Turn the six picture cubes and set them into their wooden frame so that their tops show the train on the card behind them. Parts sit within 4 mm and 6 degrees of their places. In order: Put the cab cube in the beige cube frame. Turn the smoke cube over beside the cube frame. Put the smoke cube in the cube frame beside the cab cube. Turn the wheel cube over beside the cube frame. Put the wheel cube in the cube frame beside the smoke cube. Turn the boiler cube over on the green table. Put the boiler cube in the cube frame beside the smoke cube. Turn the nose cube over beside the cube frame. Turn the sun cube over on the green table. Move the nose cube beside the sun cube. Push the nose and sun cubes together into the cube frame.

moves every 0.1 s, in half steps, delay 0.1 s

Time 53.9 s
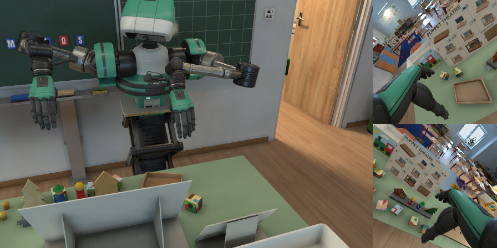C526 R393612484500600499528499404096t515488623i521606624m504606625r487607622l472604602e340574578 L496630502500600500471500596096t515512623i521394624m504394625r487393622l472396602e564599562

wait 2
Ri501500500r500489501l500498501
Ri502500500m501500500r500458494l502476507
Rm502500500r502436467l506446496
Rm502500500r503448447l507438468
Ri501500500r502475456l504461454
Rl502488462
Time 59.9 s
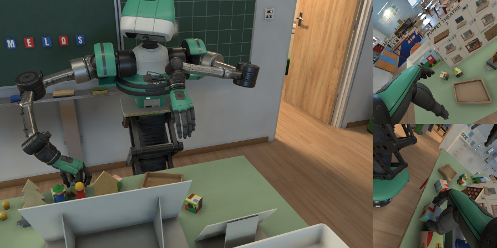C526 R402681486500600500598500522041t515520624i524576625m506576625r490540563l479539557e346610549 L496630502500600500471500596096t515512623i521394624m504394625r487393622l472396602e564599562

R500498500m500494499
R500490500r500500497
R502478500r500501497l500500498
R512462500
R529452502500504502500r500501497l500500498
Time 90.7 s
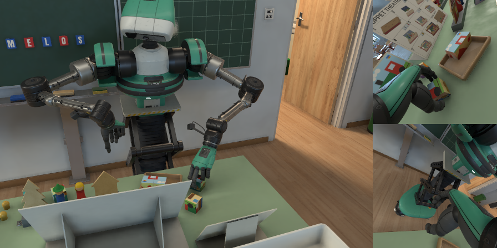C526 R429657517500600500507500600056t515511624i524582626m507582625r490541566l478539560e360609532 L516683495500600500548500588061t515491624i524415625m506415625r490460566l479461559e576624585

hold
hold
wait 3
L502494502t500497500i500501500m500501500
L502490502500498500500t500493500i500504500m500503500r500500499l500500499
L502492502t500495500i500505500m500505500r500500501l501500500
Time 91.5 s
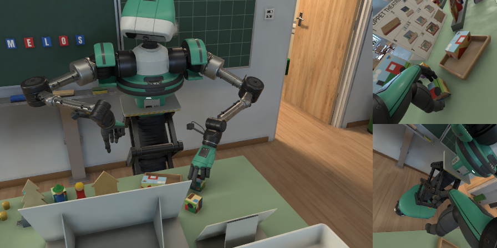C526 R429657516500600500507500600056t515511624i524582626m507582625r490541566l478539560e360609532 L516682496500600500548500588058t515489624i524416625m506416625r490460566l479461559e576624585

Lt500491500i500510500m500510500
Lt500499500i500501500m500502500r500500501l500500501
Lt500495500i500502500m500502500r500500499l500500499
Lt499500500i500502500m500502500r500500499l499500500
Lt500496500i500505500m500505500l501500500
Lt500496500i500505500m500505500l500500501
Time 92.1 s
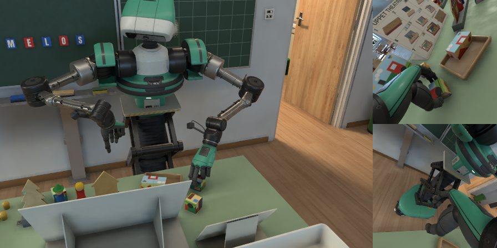C526 R429657516500600500507500600056t515511624i524582626m507582625r490541566l478539560e360609532 L516682496500600500547500588044t515482624i524423625m506423625r490460566l478461559e576624585

Lt500501500i500502500m500502500
Lt500496499l500500499
Lt501491499i500503500m500503499r500500497l501500497
Lt501487498i499504499m500504498
L500498500i499505499m500505498r500500497
L500490500t500488498i499507499m500507498r500500497l501500497
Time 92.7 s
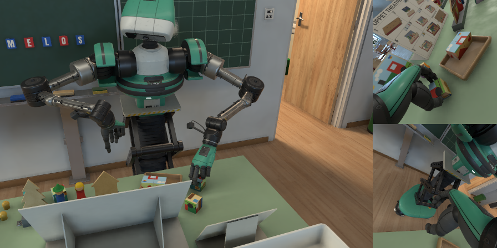C526 R429657516500600500507500600056t515511624i524582626m507582625r490541566l478539560e360609532 L516682496500600500547500588041t515481624i523425625m507425625r490460563l479461557e576624585

L498478500500502500500
L490464501500508500500r500500497
L478452505500516500500t501488498i500506499r500500497l500500498
L455450508500532500500
L433456513500548500500
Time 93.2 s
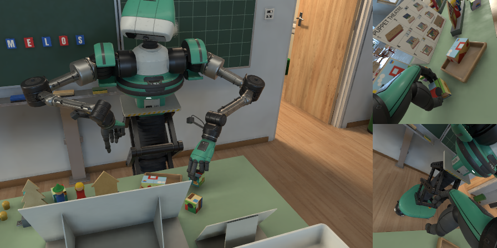C526 R429657517500600500507500600056t515511624i524582626m507582625r490541566l478539560e360609532 L513673496500600500555500583040t515481624i524426625m507425625r491460559l479461554e576621583

L417462513500560500500m499506499r500499498l500499498
L405466517500568500500
L399466518500572500500
L401468517500572500500r499499499l500499499e440494431
L407474517500568500500e437494436
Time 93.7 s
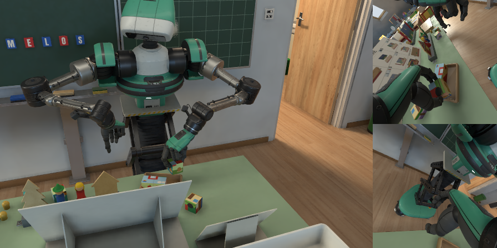C526 R429657516500600500507500600056t515511624i524582626m507582625r490541566l478539560e360609532 L488663500500600500593500537040t515481624i524426625m506425625r491459557l479460552e565620567

L415482515500562500500e434498442
L435498513500546500500r500498499l500499500e444502459
L459508508500530502500
L480514505500516502500
L494516503
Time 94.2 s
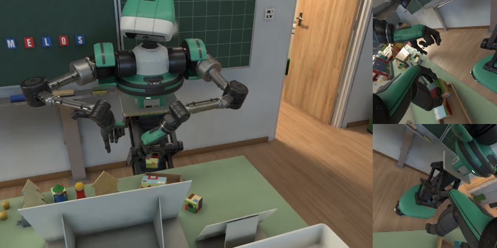C526 R429657516500600500507500600056t515511624i524582626m507582625r490541566l478539560e360609532 L470663503500600500600500492040t515481624i524426625m506425625r490457556l478458551e552621557

L500510500
L500504500
hold
hold
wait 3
L508512497502500502500
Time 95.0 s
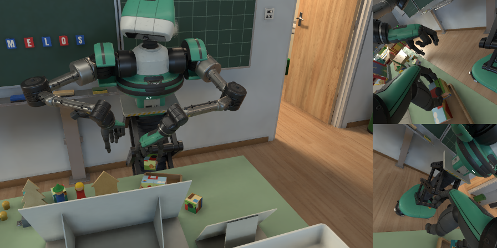C526 R429657516500600500507500600056t515511624i524582626m507582625r490541566l478539560e360609532 L470664503500600500600500492040t515481624i524426625m506425625r490457556l478458551e551621557

L513526494505500505500
L510530497
L504526499
L500524500
L498522498
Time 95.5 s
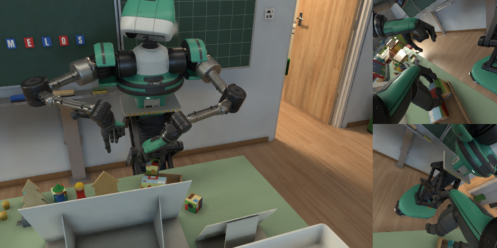C526 R429657516500600500507500600056t515511624i524582626m507582625r490541566l478539560e360609532 L472671503497600502600503492040t515481624i524426625m506425625r490457556l478458551e551625559

L499514494
L501506490
L499504494
L500506498
L500514500
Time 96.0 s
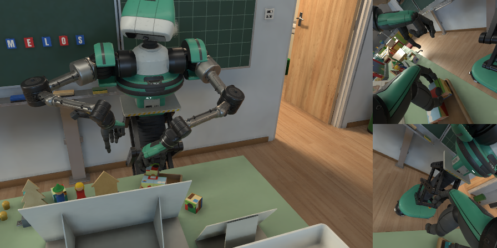C526 R429657516500600500507500600056t515511624i524582626m507582625r490541566l478539560e360609532 L472674501497600502600503492040t515481624i524425625m506425625r490457556l478458551e550626559

L500520502
L496522503
L492520501
L490512503
L492506503
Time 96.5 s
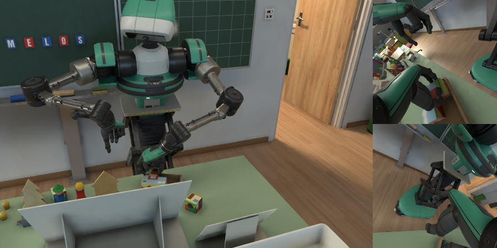C526 R429657516500600500507500600056t515511624i524582626m507582625r490541566l478539560e360609532 L471679502497600502600503492040t515481624i524425625m506425625r490457556l478458551e548629559

L496504501
L498506500
hold
hold
hold
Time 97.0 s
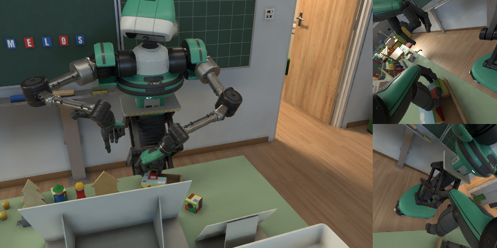C526 R429657516500600500507500600056t515511624i524582626m507582625r490541566l478539560e360609532 L470681502497600502600503492040t515481624i524425625m506425625r490457556l478458551e548629559

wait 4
Rt500497500i500503500m500503500 L502500500502500500500t500494499i499503499m500503499
Lt501500500i500501500m500501500
Lt500501500i500499500m500499500
Lt500502500i500498500m500498500
Lt500502500i500498500m500497500
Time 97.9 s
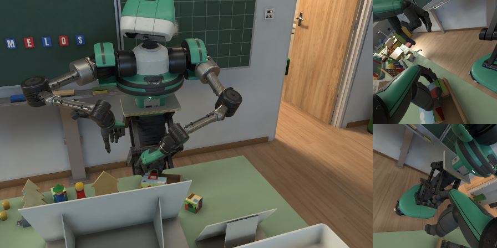C526 R429657516500600500507500600061t515509624i524585626m507585625r490541566l478539560e360609532 L470681502498600503600503492043t516483624i524424625m506424625r490457556l478458551e548629559

Lt500503500i500497500m500497500
Lt500505500i500495500m500495500r500502504l501502502
Li500495500r500501504l501502503
Lm500497500r500502507l501502506
hold
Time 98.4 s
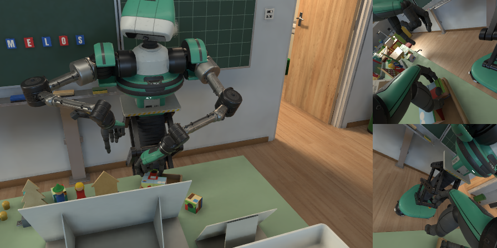C526 R429657516500600500507500600061t515509624i524585626m507585625r490541566l478539560e360609532 L470681502498600503600503492054t515488624i524418625m506419625r490458559l479460553e548629559

Lr500500504
Lr500500502l500500502
Lr500500502l500500502
hold
L500494500r500500502
L500484500r500501501l500500501
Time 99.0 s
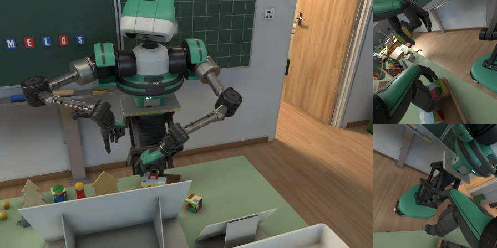C526 R429657516500600500507500600061t515509624i524585626m507585625r490541566l478539560e360609532 L470680502498600503600503492055t515488624i524418625m506418625r490459566l479461559e548629559

R506500497500506502500 L508472503500500498500e514480498
R517504490500514502500 L523462507499500496500
R537508477500526502500 L546460514
R558512464501540504500e533504473 L575464520500500498500
R572516452501552506500 L596468525
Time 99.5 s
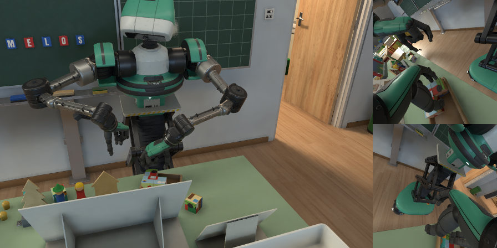C526 R439659510498600501532500595061t515509624i524585626m507585625r490541566l478539560e364610528 L483670505500600502600500492055t515488624i524418625m506418625r490460566l478461560e557624562

R583518444501560506500 L609472532500500500500
R589520442503564504500 L615476533e571482563
R591522439503566504500 L618478535500500500500e565478566
R590522437503568504500 L615478533e557478567
R590520437503568504500 L615478533e547478566
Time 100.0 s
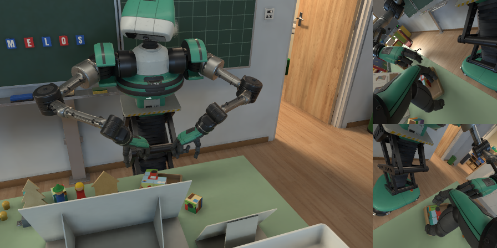C526 R463665494495600507581500559061t515509624i524585626m507585625r490541566l478539560e378614521 L514663514499600501600501493055t515488624i524418625m506418625r490460566l478461560e575619580

R591520439502566502500 L617478533e541478565
R591522439502566502500 L618478535e537476564
R589524440502568502500 L611478533500500498500
R589520440502568502500 L603478528
R589520440504566499500e561498488 L582484523
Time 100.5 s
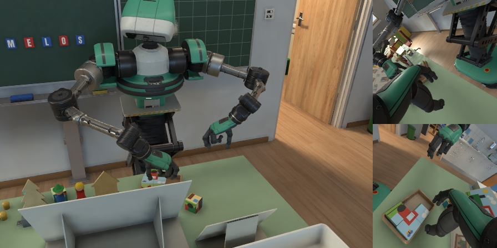C526 R485670480498599513600501507061t515509624i524585626m507585625r490541566l478539560e393616516 L541658523500600500600500493055t515488624i524418625m506418625r490460566l478461560e584613597

R589522440504566497500e567494489 L556490515
R585520442502564498500 L531494508
R578518447502560500500
R561514457502548500500
R542508470500532498500
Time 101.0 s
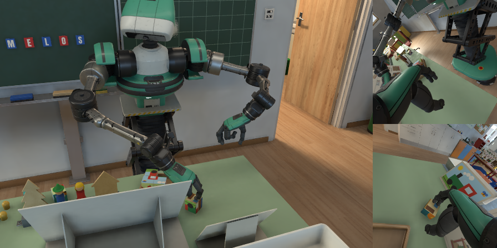C526 R507675465507599516589501453061t515509624i524585626m507585625r490541566l478539560e412615514 L549657525500600501600500493055t515488624i524418625m506418625r490460566l478461560e585611600

R524506485498518498500
R509502495498508500500
hold
hold
hold
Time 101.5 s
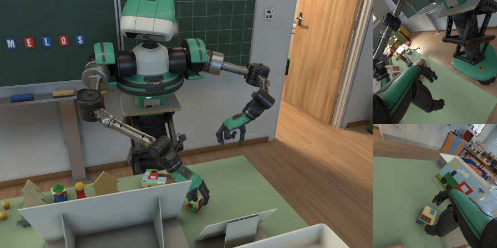C526 R511675463509599514584500446061t515509624i524585626m507585625r490541566l478539560e416615514 L549656525500600501600500493055t515488624i524418625m506418625r490460566l478461560e585611600

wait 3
R496504501500500498500t500502500m500499500
R492510503t500507500i500497500m500497500r500500499l501500499
R493518505t500502500i500498500m500498500r500499500l501500500
R497524505502498500500t500503500m500498500
R500522502t500499500i500499500
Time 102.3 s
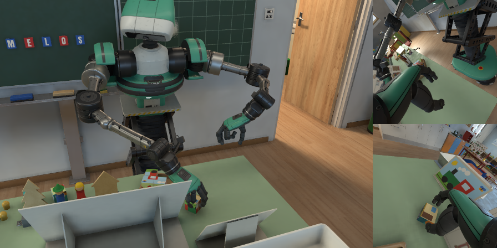C526 R509680464510598515585500447055t515513624i524583626m507583625r490540566l479539559e415617515 L549656525500600501600500493055t515488624i524418625m506418625r490460566l478461560e585611600

R500516502500500500500t500502500i500497500m500497500
Rt500507500i500492500m500492500r500501500
Rt500501500i500499500m500499500
R500498500t500506499i500498499m500497499r500501499l500500499
Rt500501500i500497500m500497500r499500500l500501500
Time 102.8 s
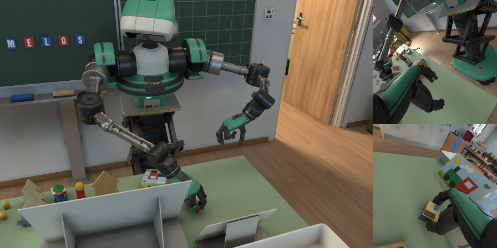C526 R509681464510598515585500447048t515516624i524579625m507579625r490540566l479539559e415618515 L549656525500600501600500493055t515488624i524418625m506418625r490460566l478461560e585611600

Rt500504500i500495500m500495500r500499500
Rt500503500i500495500m500495500l500500501
Rt500499500i500498500m500499500
Rt500505500m500498500r500501499
Rt501510499i499497500m500497499r500500498l500500497
Rt501513498i499496499m500495498r500500497l501500497
R500492502498500500500i499495499r500500497
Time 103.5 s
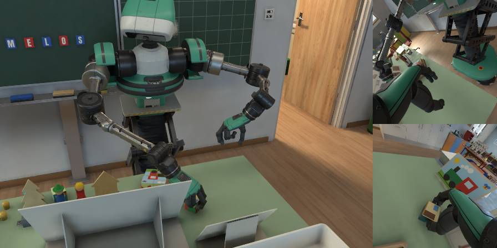C526 R509681464509598515585500447041t515519624i523575626m507575625r490540564l479539558e415618515 L549656525500600501600500493055t515488624i524418625m506418625r490460566l478461560e585611600

R503484506494498503500t500512498i500493499m499493498r500500497l501501497
R506478515483494510500r500500497
R510478527472490516500r500500497l500500498
R515480538457484522500r500500497l500500498e502452488 L500498502
R519490548447480529500
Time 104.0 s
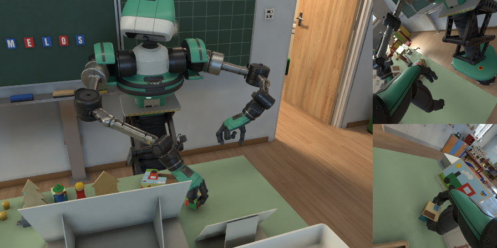C526 R511677468498600493588499453040t515519624i524575625m506575625r490540560l479540554e414610513 L549656525500600501600500493055t515488624i524418625m506418625r490460566l478461560e585612600

R519496554442478530500t501512498r500501497l500501498
R519498554437478529500
R517500550437480525500
R514506546442482520500r500501499l500501499
R511512537454484516500
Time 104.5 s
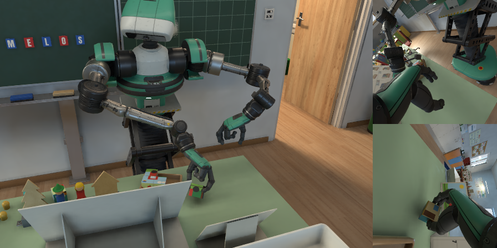C526 R515676479482580443595499469040t515519624i524575625m506575625r490541557l478541552e421607513 L549656525500600501600500493055t515488624i524418625m506418625r490460566l478461560e585612600

R509518525465488513500e531510508
R506520513481494507500m500494499r499501499l500501499e523508507
R501518508492498501500
R501516510
R502518516t500509498i499495499m500495499r500501500
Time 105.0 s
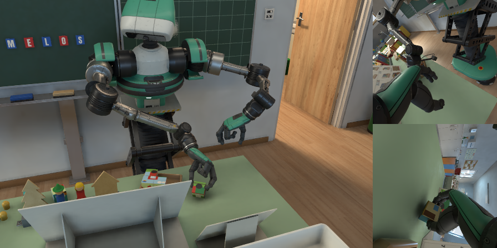C526 R517680484482564425597499476040t514519624i524574625m506574625r490542556l478542551e427609515 L549656525500600501600500493055t515488624i524418625m506418625r490460566l478461560e585611600

R503520520t501503500i500499500m500499500
R504520518t501500500i500501500m500501500r500499500e503522504
R503512510t501499500i500502500m500502500r500499500e501518504
Rt501499500i500502500m500502500
Rt501498500i500503500m500503500
